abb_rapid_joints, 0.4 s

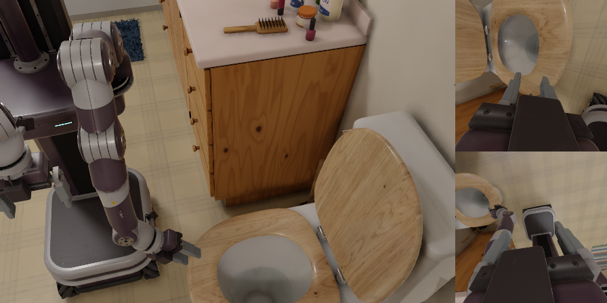R joints -34 22 14 89 0 55 34, 411 44 946, 0 0 -100, 0 -100 0, 94. L joints -4 67 70 35 -89 42 82, 390 315 533, 14 67 -73, -10 -73 -68, 42. Torso joints 618. Camera 895 293 1604, -62 16 -77, 24 97 1
T_ROB_R: MoveAbsJ [-33.6,21.5,14.1,89.3,0.0,55.1,33.6], vmax, fine, tool0;
T_ROB_R: g_MoveTo 94.0;
T_ROB_L: MoveAbsJ [-4.4,67.5,69.8,35.2,-89.3,42.4,82.0], vmax, fine, tool0;
T_ROB_L: g_MoveTo 42.3;
Set_torso [617.8];

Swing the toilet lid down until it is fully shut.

T_ROB_R: MoveAbsJ [-33.7,20.9,15.4,88.7,-0.1,55.0,33.7], vmax, fine, tool0;
T_ROB_L: MoveAbsJ [5.8,44.4,77.9,48.9,-97.1,41.4,82.1], vmax, fine, tool0;
T_ROB_L: g_MoveTo 47.3;
Set_torso [618.8];
